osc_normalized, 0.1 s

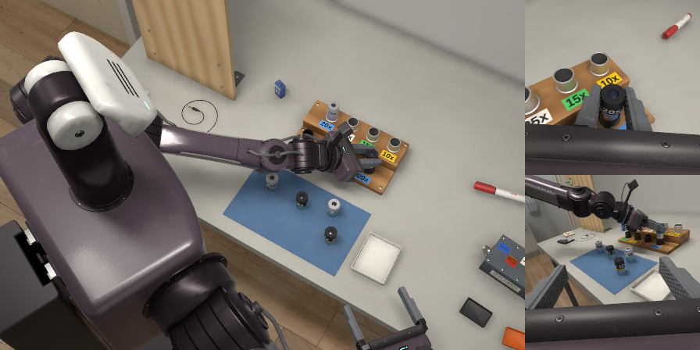R 399 -228 909, 26 96 -7, 96 -27 -11, 110. L 644 60 834, 82 -23 -52, -28 -96 0, 27. Base. Camera 2 -448 2189, 26 40 -88, 81 -58 -2

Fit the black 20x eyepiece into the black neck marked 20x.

[0.000, 0.000, 0.000, 0.000, 0.000, 0.000, -1.00, -0.002, 0.001, -0.005, -0.003, -0.013, 0.000, 1.00, 0.000, 0.000, 0.000]
